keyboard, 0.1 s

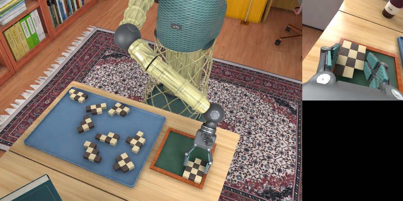R 209 1012 559, -27 74 -62, -92 -1 39, 76. Camera 1057, 1 74 67, 100 -2 0

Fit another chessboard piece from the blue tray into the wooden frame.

> z15
